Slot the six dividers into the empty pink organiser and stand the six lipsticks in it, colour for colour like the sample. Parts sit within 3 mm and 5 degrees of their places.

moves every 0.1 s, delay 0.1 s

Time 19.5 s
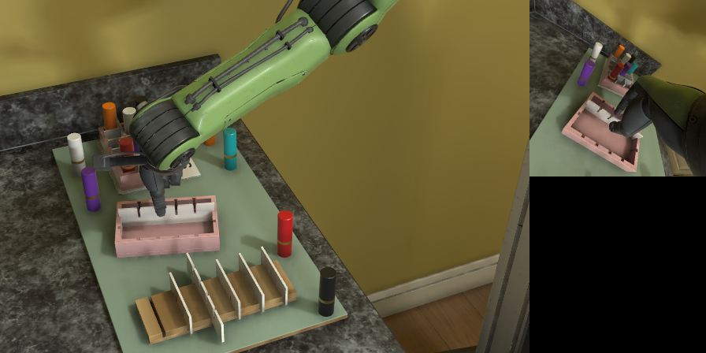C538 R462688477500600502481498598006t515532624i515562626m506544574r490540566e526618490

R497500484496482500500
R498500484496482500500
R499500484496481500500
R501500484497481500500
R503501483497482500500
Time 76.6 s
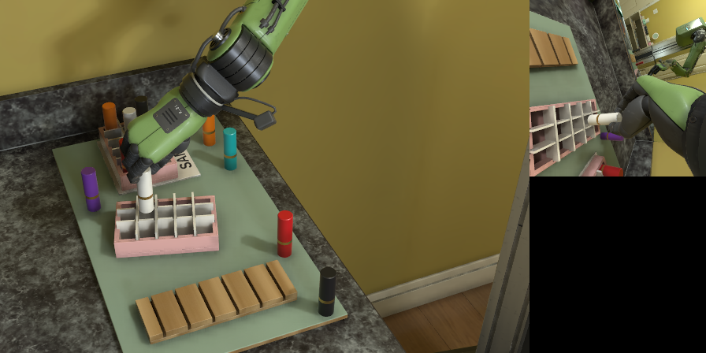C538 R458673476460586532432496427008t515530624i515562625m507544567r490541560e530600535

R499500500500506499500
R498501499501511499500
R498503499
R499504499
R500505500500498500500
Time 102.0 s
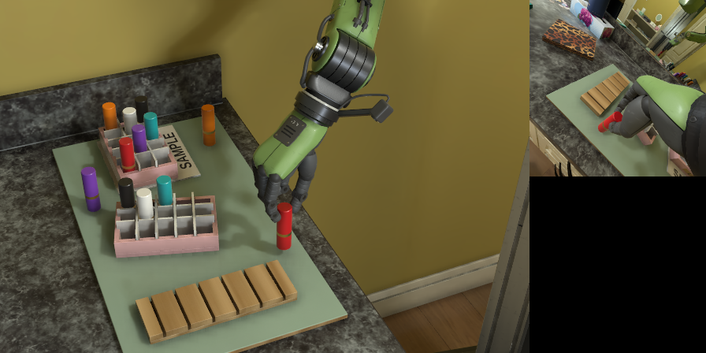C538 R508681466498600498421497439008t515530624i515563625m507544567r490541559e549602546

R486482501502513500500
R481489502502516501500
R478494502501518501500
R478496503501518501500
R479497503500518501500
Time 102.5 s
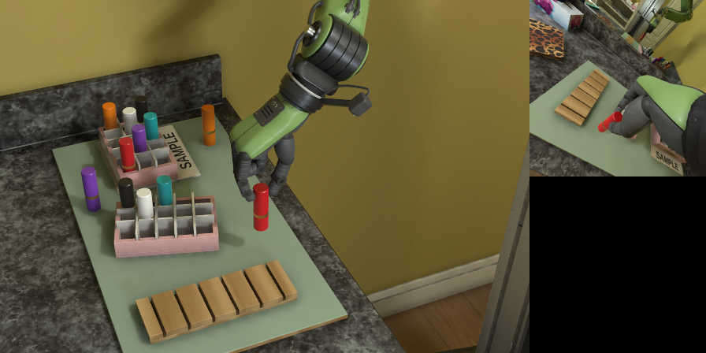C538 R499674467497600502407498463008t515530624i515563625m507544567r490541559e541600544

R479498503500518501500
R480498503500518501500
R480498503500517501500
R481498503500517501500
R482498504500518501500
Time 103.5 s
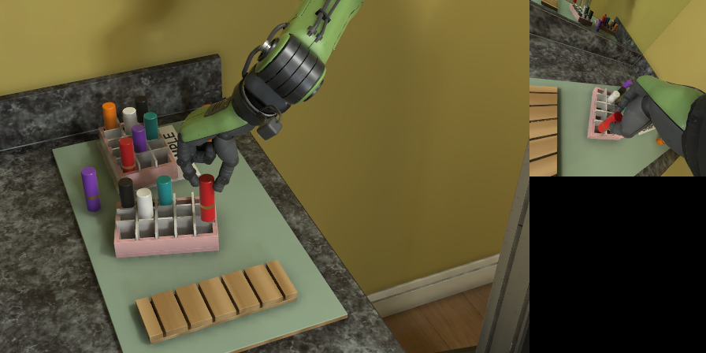C538 R481673471495600502405495531008t515530624i515563625m507544567r490541559e539612530

hold
Rt502506499
R500499500
R500500500500500500500
R499501500499505500500
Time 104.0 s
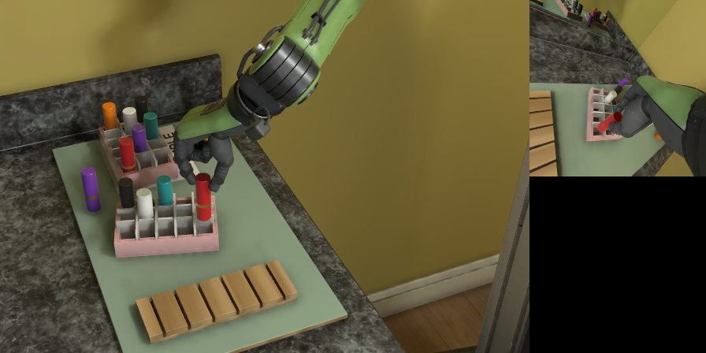C538 R480673471496600503407495536008t516530624i515563625m507544567r490541559e538613527

R499502500499509500500
R499503500499505500500
R500504500500500500500
R500505501500497500500t499507498
R500506500500495500500
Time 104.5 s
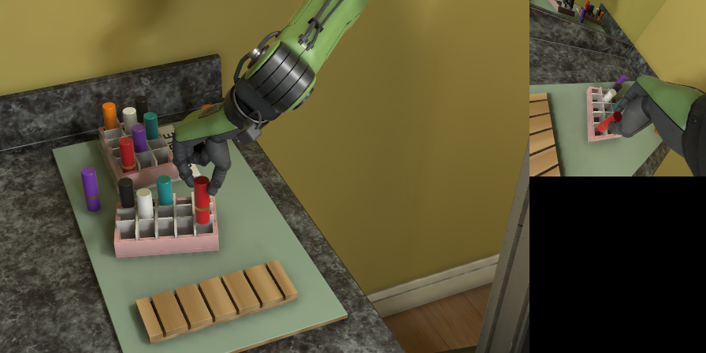C538 R479674471496600501409496542008t516530624i515563625m507544567r490541559e538615525

R500509500500493499500
R500512500499492499500
R500513500499491499500
R500513500499490499500
R499512500500491499500
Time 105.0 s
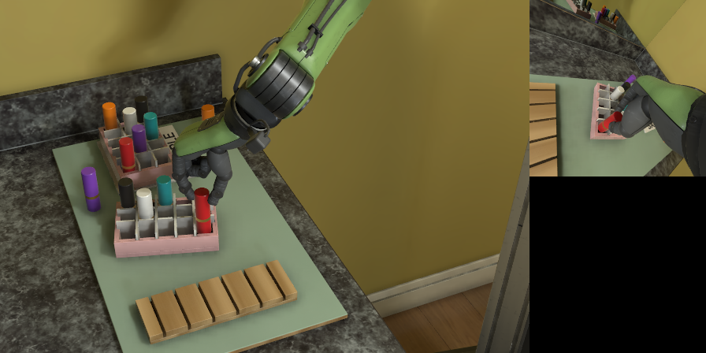C538 R479680472498600500404498528008t515531624i515563625m507544567r490541559e540614527

R500509500500493500500
R500505500
R500501500500499500500
R500500500
hold
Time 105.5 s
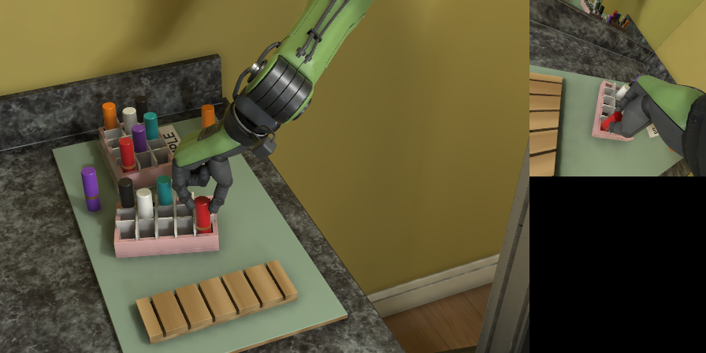C538 R479684472498600500402498520008t515531624i515563625m507544567r490541559e541614528

Rt500504499i500495499
Rt500501500i500498500
Rt500499500i500501500
Rt500498500i500502500
Rt500497500i500504500
Rt500496500i500505500
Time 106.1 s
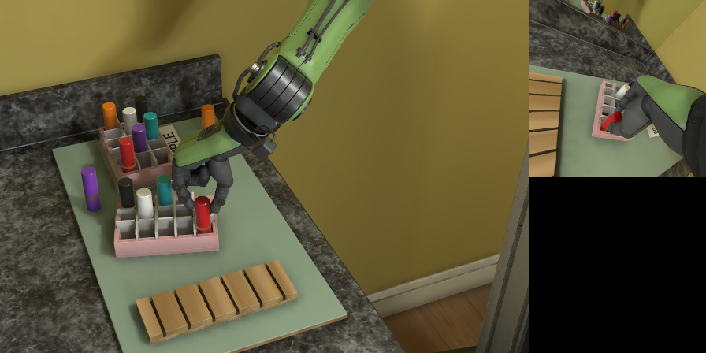C538 R479684472498600500402498520011t515529624i515565625m507544567r490541559e541614528

Rt500494500i500505500m500499503r500499503
Ri500504500m500498504r500499505
Rm499500506r500499505
Rr500500504
Rm500500502
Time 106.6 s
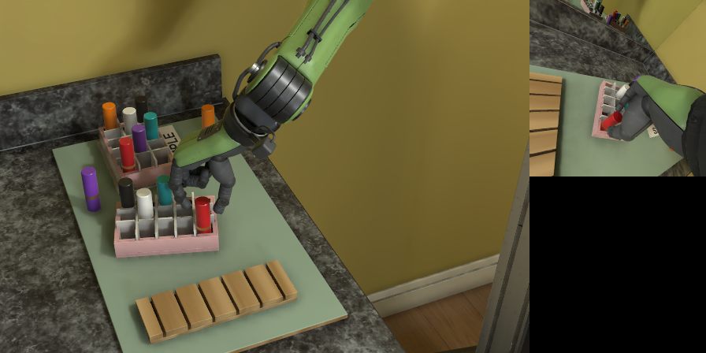C538 R479684472498600500402498520019t515523624i515571626m506543572r490540564e541614528

Rm500500502
hold
R500497500500501500500
R500494500500502501500
R500490500500504501500
R501487502501504501500
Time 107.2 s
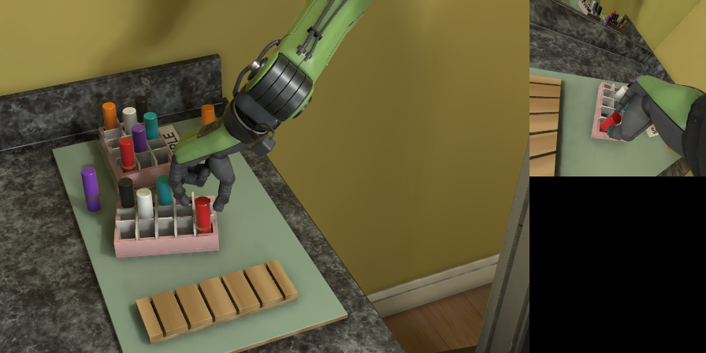C538 R479682472498600500403498522020t515523624i515572626m506543574r490541566e541614529

R499484509502502503500
R497483521505499504500
R495488535508497504500
R495494546511495503500
R496497552512494502500
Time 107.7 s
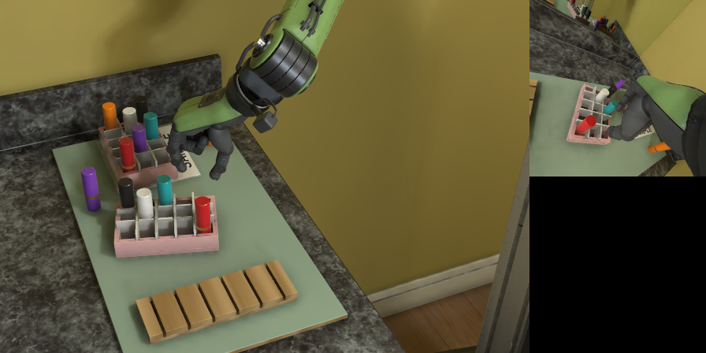C538 R477675484491599509403489522020t515523624i515572626m506543574r490541566e536605536

R497498552513494501500
R498500552514494500500
R500501552514494498500
R501502553514494497500
R502502552513495497500
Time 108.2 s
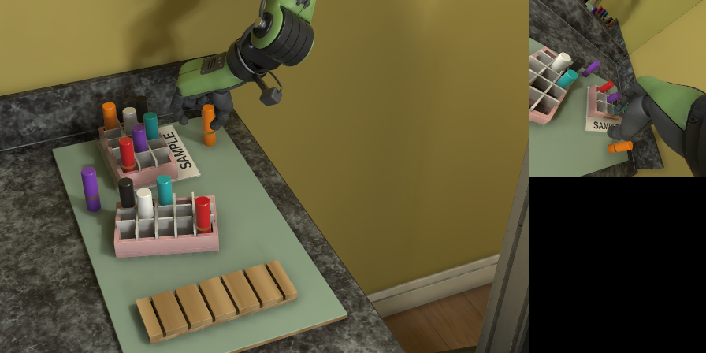C538 R476674514489594532401486506020t515523624i515572626m506543574r490541566e528582546

R503504548510496496500
R503506541507497495500
R502509528503498495500
R501511516499499496500
R502508507498500497500
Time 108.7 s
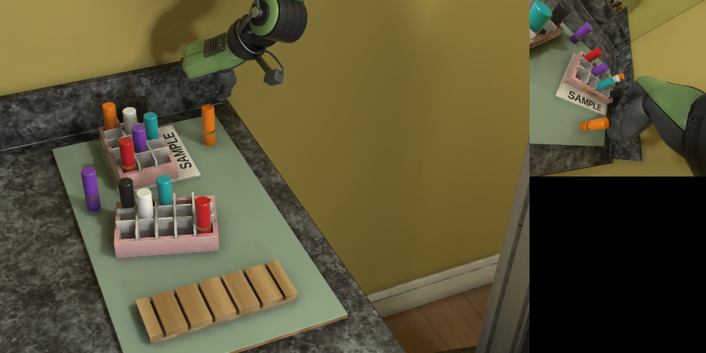C538 R477677535494590543400494498020t515523624i515572626m506543574r490541566e523570547

R501502502499500499500
hold
hold
R500510499500502500500t500504500i500495500
R499519498500504500500t500505500
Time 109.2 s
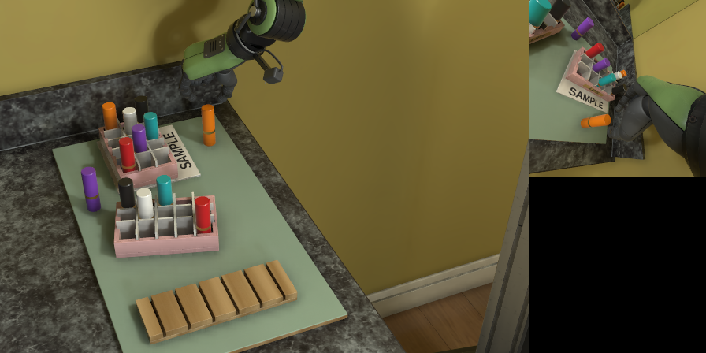C538 R477679536495591542400495498020t515523624i515572626m506543574r490541566e524571547

R500517499500504500500t500505500i500494500
R500511499500503500500t500504500i500494500
R499505499t500504500i500494500
R499501499t500504500i500494500
Rt500501500i500498500
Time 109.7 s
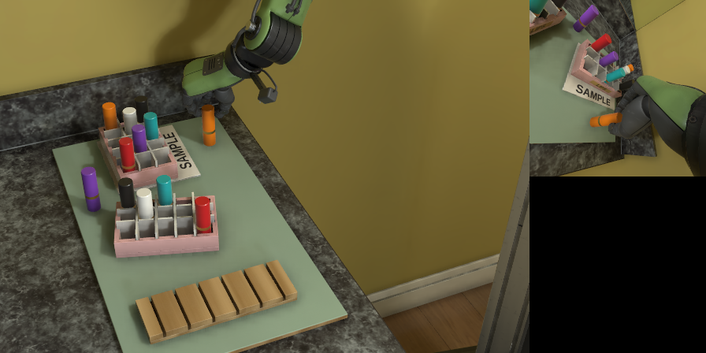C538 R477686536498591542400496504010t515529625i515563626m506543574r490541566e533584549

Rt501505499i501494498m500500499r500500499
Ri501493497m500500497r500500497
Rt500508498i501492498
Rm500500497r500500497
Rm500500497r500500497
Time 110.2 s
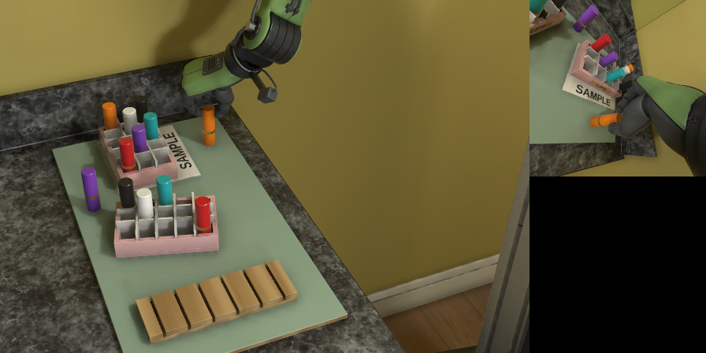C538 R477686536498591542400496504008t515529625i516562626m506544572r490541563e533584549

R501497500m500500497
R501494500500499500500
R500491499500497500500m500500497r500501498
R500488499501497500500
R499480499506498502500
